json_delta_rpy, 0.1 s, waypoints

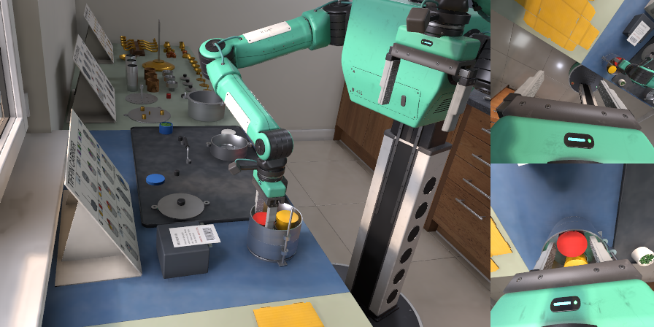R 497 -13 860, -1 0 -100, -32 -95 0, 68. L 532 332 1286, 0 -1 -100, 0 -100 1, 110. Base. Camera 1168 691 1504, -57 -68 -46, -80 60 10

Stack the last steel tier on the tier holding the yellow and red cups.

{"right": {"position": {"x": -6.2, "y": -7.8, "z": 79.5}, "rotation": {"roll": 0.1, "pitch": 0.0, "yaw": -0.1}}, "left": {"position": {"x": 0.2, "y": -0.4, "z": 0.0}, "rotation": {"roll": 0.4, "pitch": 0.1, "yaw": 0.0}}, "base": {"forward": -0.2, "left": -0.3, "turn_left": 0.0}}
